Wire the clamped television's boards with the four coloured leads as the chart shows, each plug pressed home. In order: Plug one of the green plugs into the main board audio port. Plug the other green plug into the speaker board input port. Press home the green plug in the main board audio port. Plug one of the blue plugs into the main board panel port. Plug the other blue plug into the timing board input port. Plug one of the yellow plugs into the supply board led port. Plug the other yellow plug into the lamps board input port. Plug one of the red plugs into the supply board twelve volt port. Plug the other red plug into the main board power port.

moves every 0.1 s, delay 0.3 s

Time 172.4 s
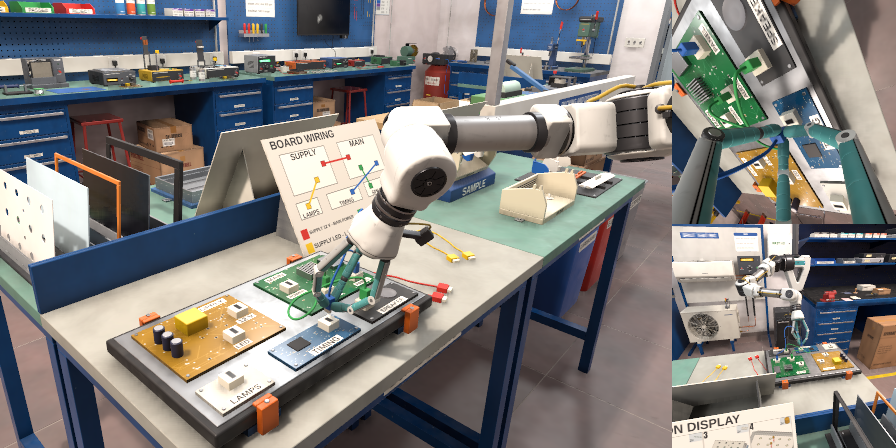C522 R503609434463588529477521405005t500489698i505503697m490505698e615534439

R500503498499498496500t499521492i489492495
R500504499498497495500t499521492
R500503498499497495500t499521492
R500501499499498497500t499521492
Rt498521492
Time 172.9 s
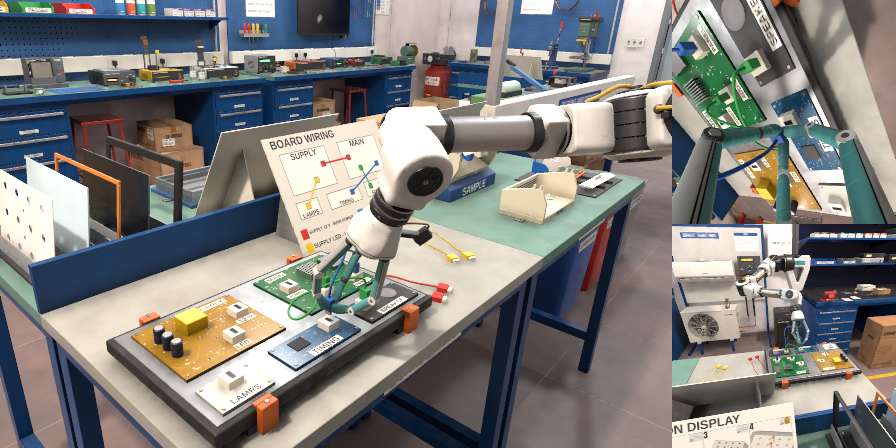C522 R503610434465589528479521405005t500489698i505503697m490505699e614534439

Rt498521492
Rt498521492m526477485
Rt498521491i490492495
Rt498521491m526477484
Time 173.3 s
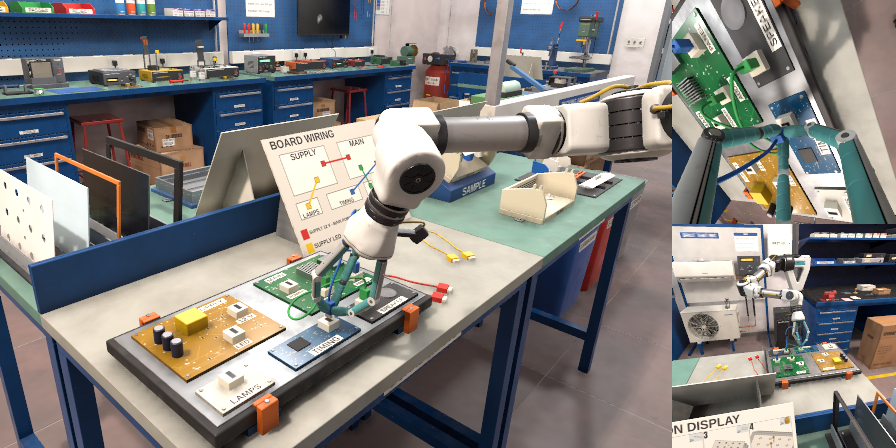C522 R503611434467591526482521404005t500489698i505503697m490505699e612534438

Rt498521491
R500499498t498521491
R500500498t498521491
R500501499t498521492
R500502499500501500500t498521492
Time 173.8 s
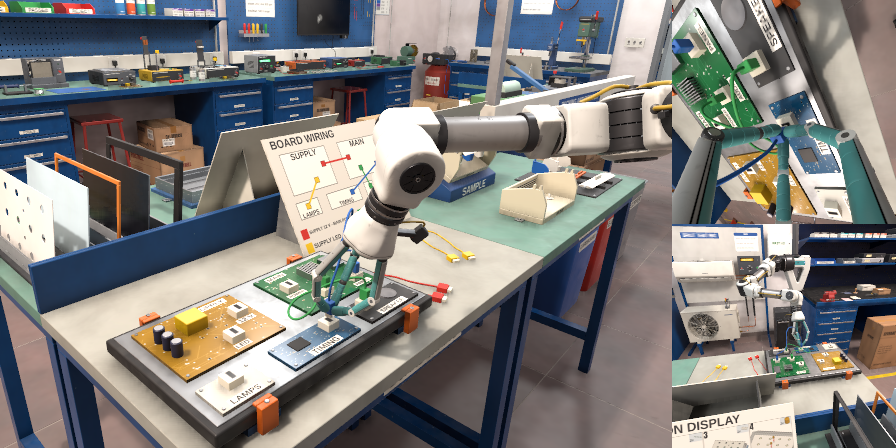C522 R503611434467591526482521404005t500489698i505503697m490505698e612534439

Rt498521492
R500502498t498521491
R500503498t498521491
R501505498t498521492
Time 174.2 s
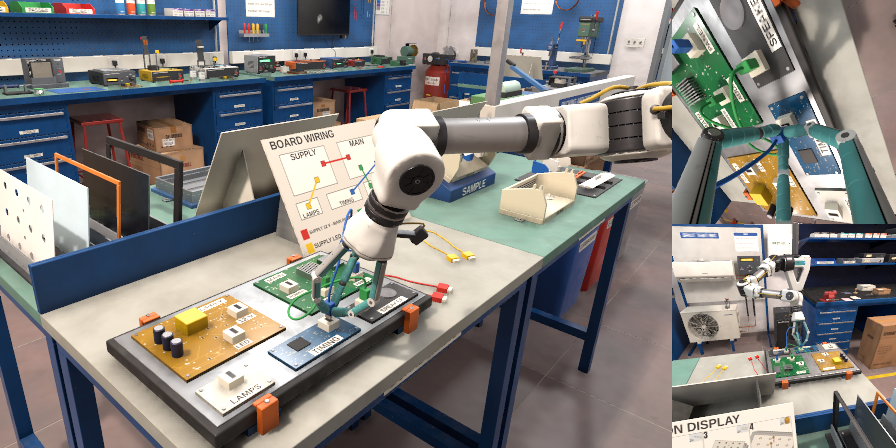C522 R503611434467591526481520404005t500489698i505503697m490505698e612535438

R501505499t498521492m525476484
Rt498522492i490493496
Rt498525490i487491494m529475482
R500502499t498527488i484489492m533473479
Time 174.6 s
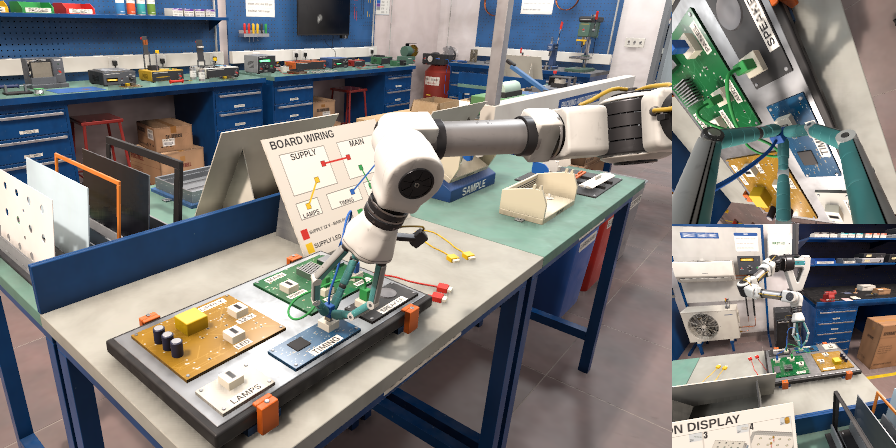C522 R503612434467591526481520404005t500489698i505503697m490505698e612535438

Rt498530487i480487490m536471476
Rt498529488m535472477
Rt498527489i481487490m532473479
R500502499t498527488
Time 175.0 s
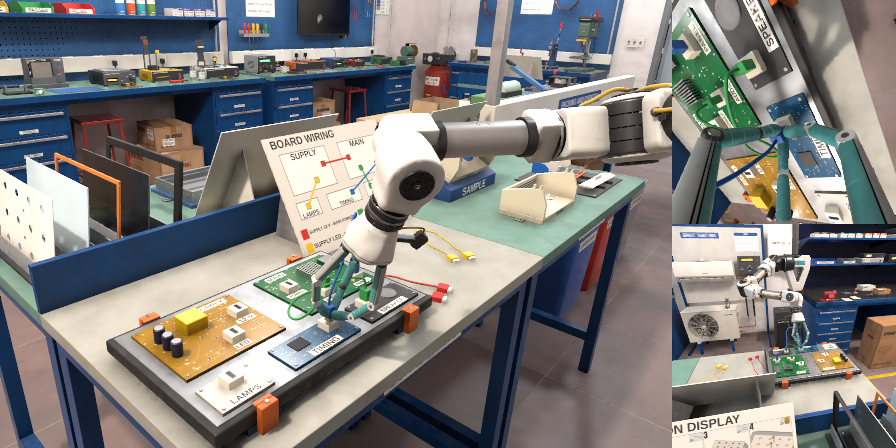C522 R503613434467591526481520404005t500489698i505503697m490505698e612536438

R500504499t498527488m533472478
R500505499499500499500t498527489i482488491m534472478
R500507500t498527489m533473479
R499508500499500498500t498527489
R499509500t498527488
R499510500499500498500t498527489
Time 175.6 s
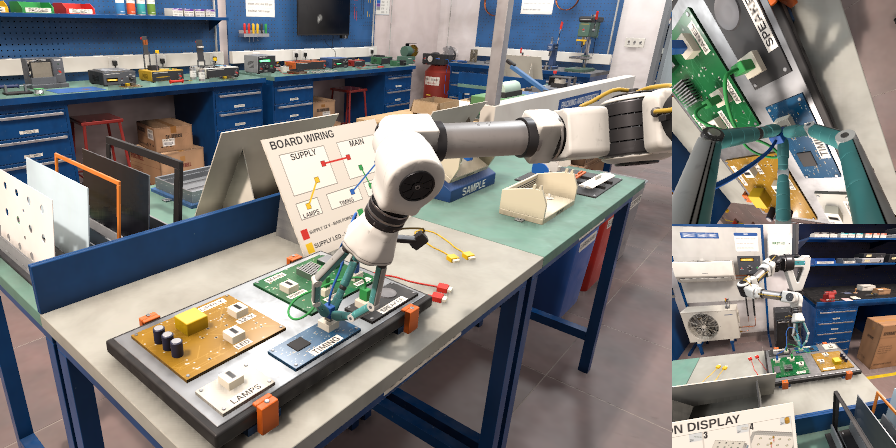C522 R503613434467591526481520404005t500489698i505502697m490504698e612536438

R499511501499500498500t498527489i483488492
R499511501t498527489i483489492
Rt500528488i472484484m535481481
hold
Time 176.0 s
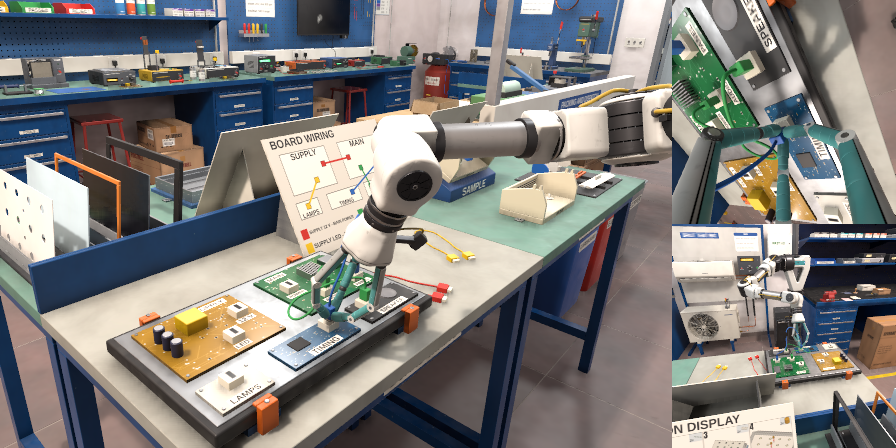C522 R503614434468591525481520404004t500490698i504502696m490505698e611536438

hold
R498505500i475484486m533477481
hold
hold
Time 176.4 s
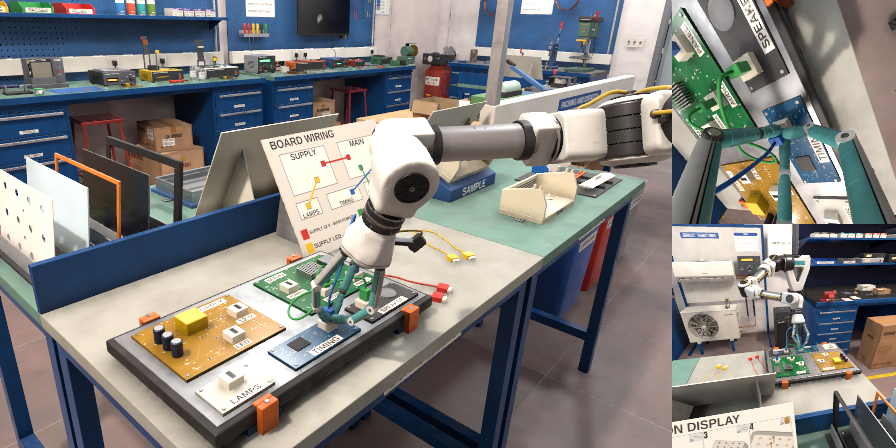C522 R503615434469592525481519404003t500490697i502502695m492507698e611536438

R498502500t500516494i484490493m520485490
R498500500t500503499i497498499m504497499
R498499500t500499500i501500500m499500500
R498498500500499500500t500499500i501501500m499501500
R500496499t500499500i501501500m498501500
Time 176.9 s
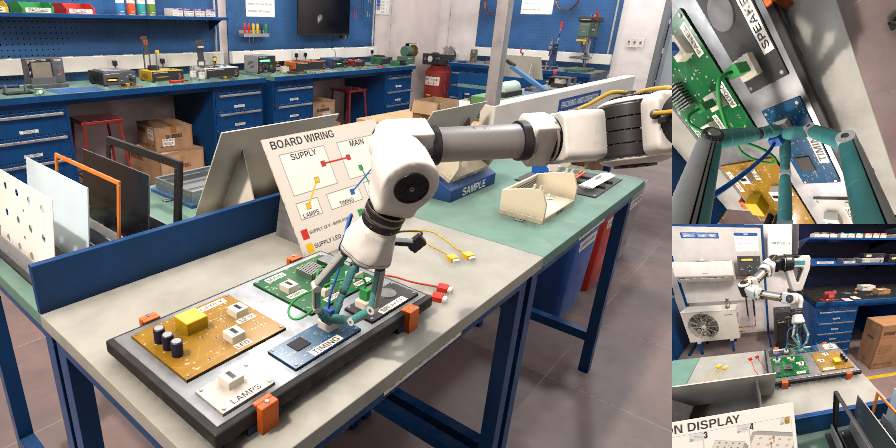C522 R503615434470592524481519404003t500490697i503502695m491507698e611537438

R501493497t500498500i501501500m498501500
R504488494t500493500i508505501m494502500
R507483492500500500500t500491501i512506503m494502501
R512478490500501499500t500495501m495501501
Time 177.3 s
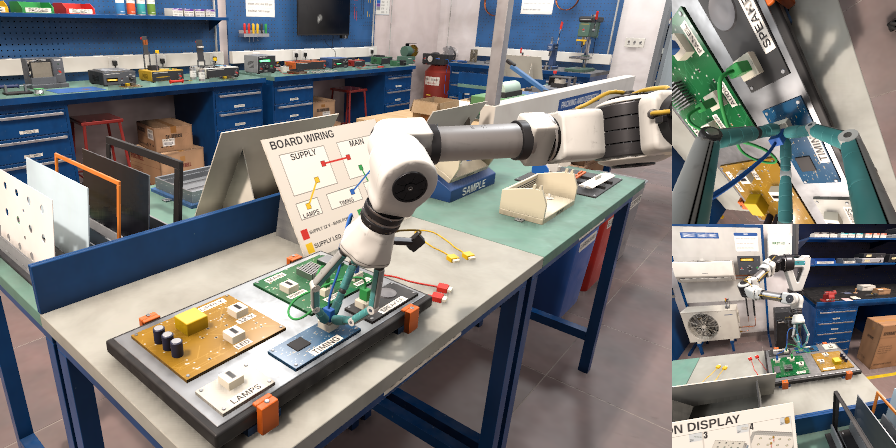C522 R503615434470592524481519404009t500487698i505504696m489509699e611536438

R517474488499501498500t500499501
R524469487497503496500t500500501i502501501m498500500
R531466486495505494500
R538463485493507492500
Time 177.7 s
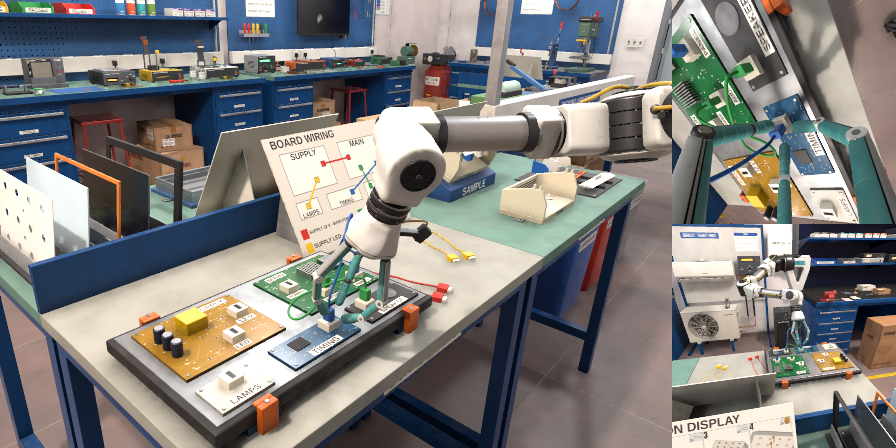C522 R505610432470592524481519404027t500479699i517510698m483510699e612535438

R544461485492508491500e520479507
R548461486490509490500e524478507
R551463489490509490500
R555471496489510490500
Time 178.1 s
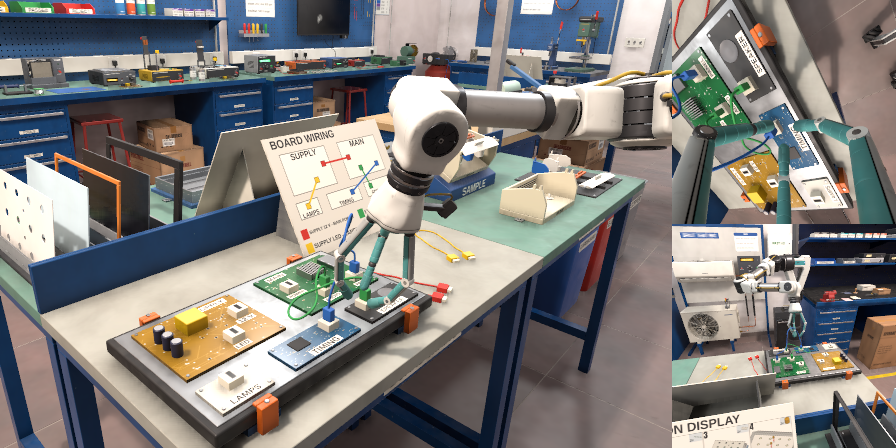C522 R516599428477595520477515404029t500479700i518510699m482511699e617530440

R558478504489510490500
R562488513489510490500
R565495519488509490500
R567499524488509491500
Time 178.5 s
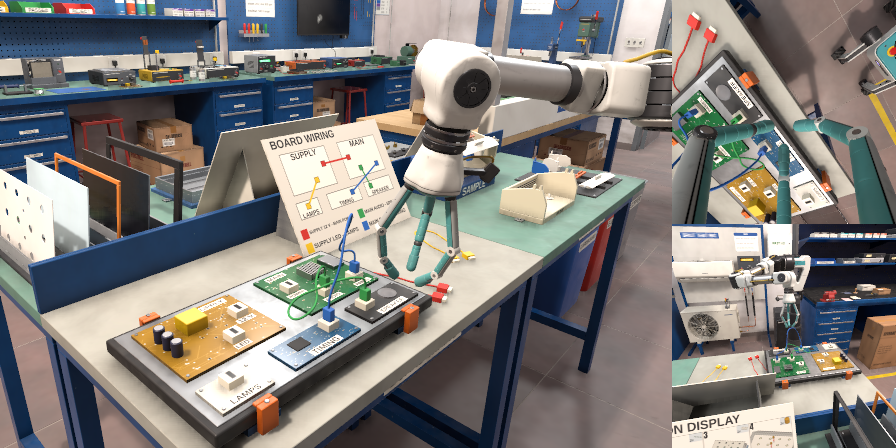C522 R534588425489599512468508406029t500479700i518510699m482511699e625523442

R568501526488510491500
R568502527488510492500
R568502527488510492500
R567503528488509493500
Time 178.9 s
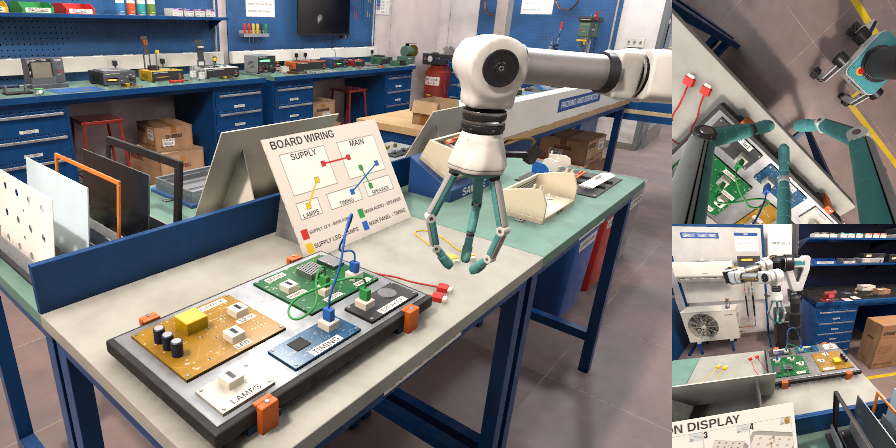C522 R555587431500600499459499409029t500479700i518510699m482511699e641518441

R567505530488509493500
R566507532488510493500
R565509535488510494500
R563511536487510494500
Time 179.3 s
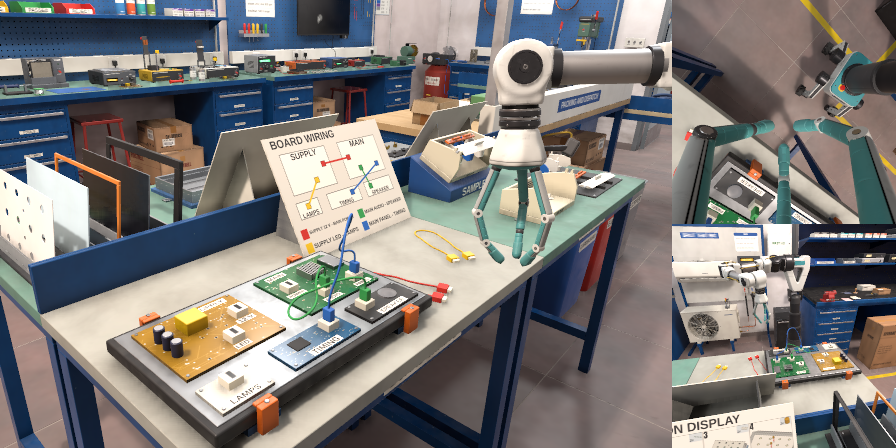C522 R578588440508599485448491415029t500479700i518510699m482511699e658510437

R563513538487509494500
R563514538487509495500
R562514538488509495500
R559513535489509496500
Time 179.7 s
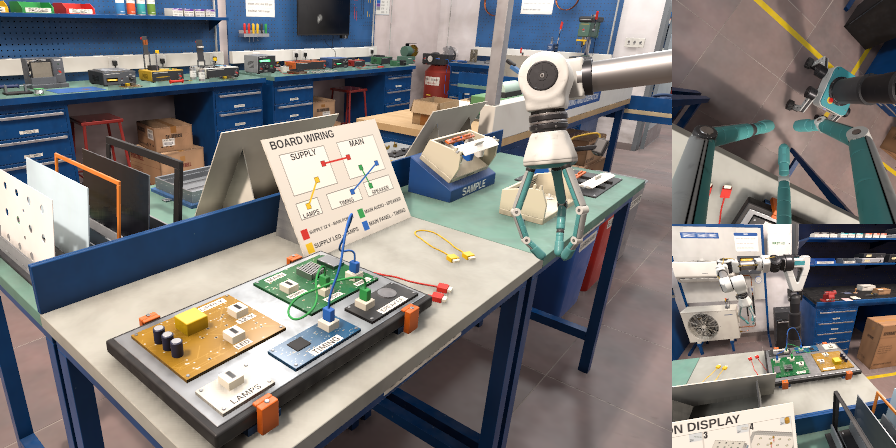C522 R599591451512595470438483423029t500479700i518510699m482511699e668504433

R553512531490508496500
R541509524492506497500
R528506516494504498500
R516502508
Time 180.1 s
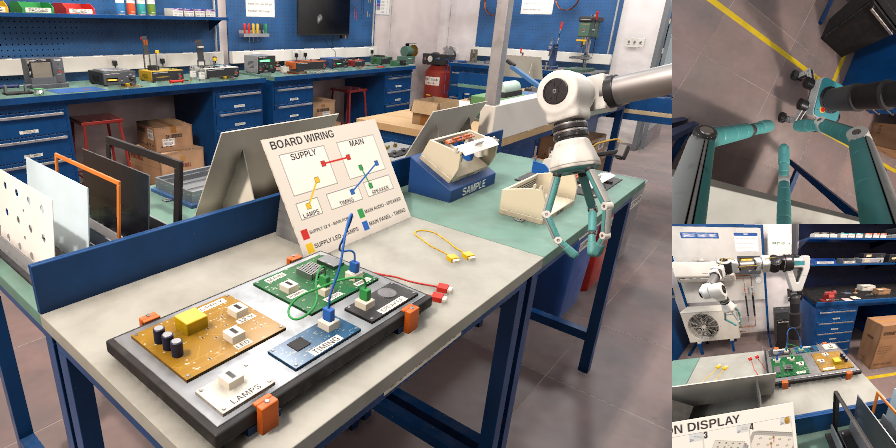C522 R621596464513588454429475434029t500479700i518510699m482511699e669505433

hold
hold
hold
R500499498
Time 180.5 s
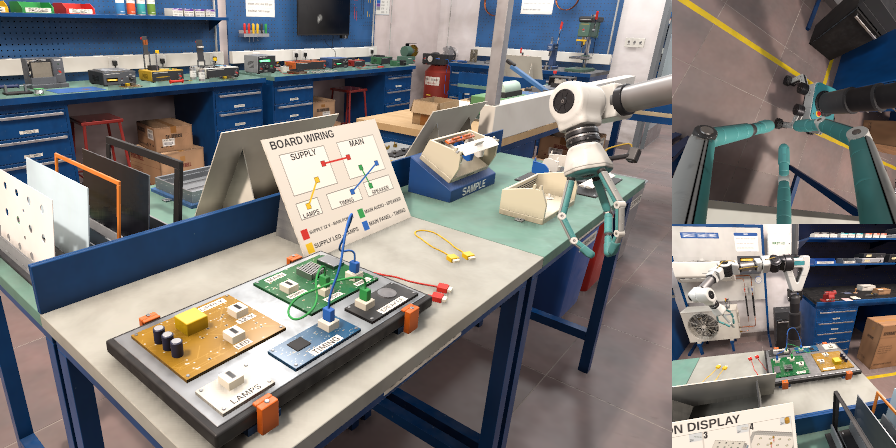C522 R628598468512585448426473438029t500479700i518510699m482511699e667508434

hold
B502498501
B508493503
B517486505
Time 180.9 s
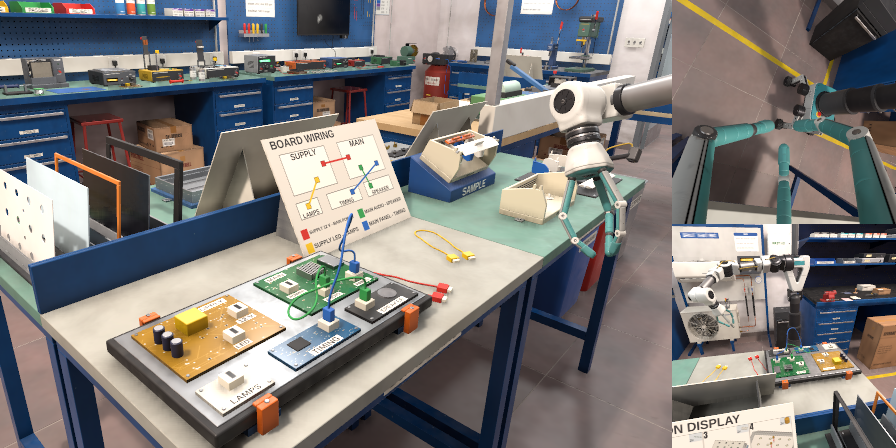C522 R628598468513585448426473438029t500479700i518510699m482511699e666508434

B526478508
B535471511
B542465514
B547461515
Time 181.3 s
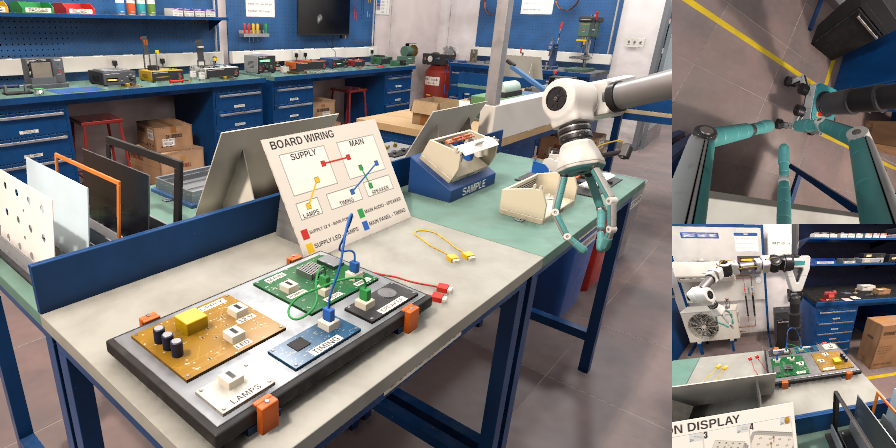C522 R623598475513585449427474437029t500479700i518510699m482511699e662508442

B551459516
B553458517
B553458517
B552459517
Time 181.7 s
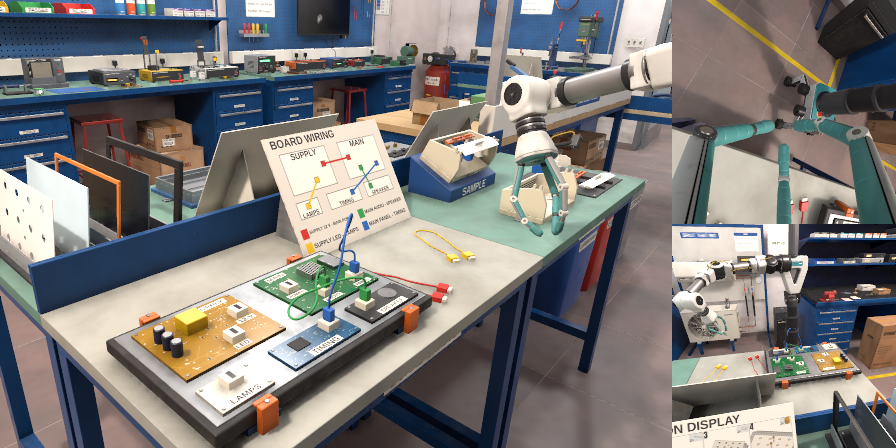C522 R611598498515585449429473434029t500479700i518510699m482511699e652509461

B548461516
B543465514
B536470512
B529477509
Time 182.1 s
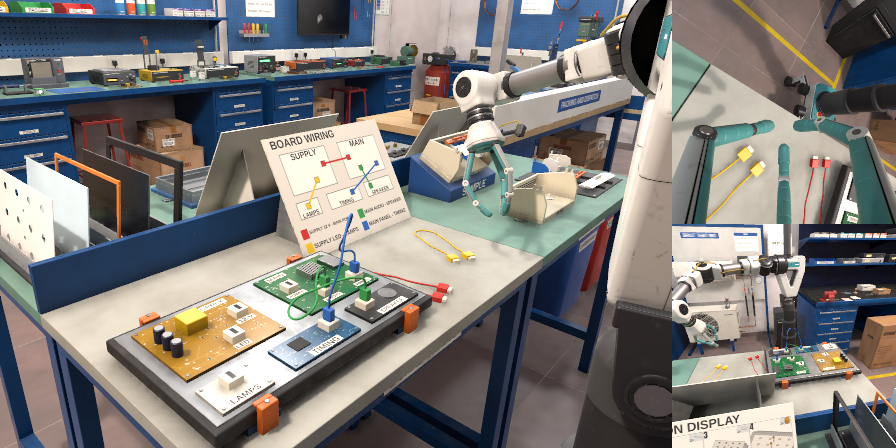C522 R593598525518585450433473431029t500479700i518510699m482511699e636508490

B520484507
B510491504
hold
hold
